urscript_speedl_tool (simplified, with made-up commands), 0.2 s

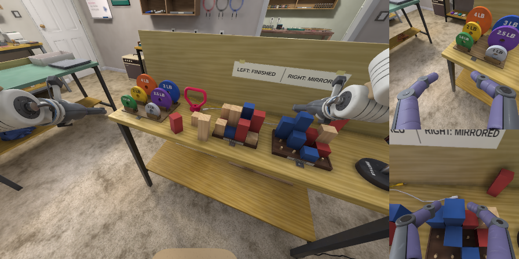R 409 274 404, 33 59 74, 91 0 -41, 46, tips 0 -32 146, 0 31 146. L -355 263 383, -14 57 81, 98 0 18, 60, tips 0 39 146, 0 -37 147. Base. Head 0 41. Camera 421, 0 66 75, 100 0 0

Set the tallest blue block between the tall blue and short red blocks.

right: speedl(in_tool([0.000, 0.000, 0.000, 0.00, 0.00, 0.00]), a=5)
right: rq_move(179)
right: set_thumb([0.000, 0.011, 0.000])
right: set_index([0.000, -0.013, 0.000])
left: speedl(in_tool([0.000, 0.000, 0.000, 0.00, 0.00, 0.00]), a=5)
left: rq_move(134)
left: set_thumb([0.000, 0.000, 0.000])
left: set_index([0.000, 0.000, 0.000])
set_base([0.000, 0.000, 0.00])
set_head([0.00, 0.00])
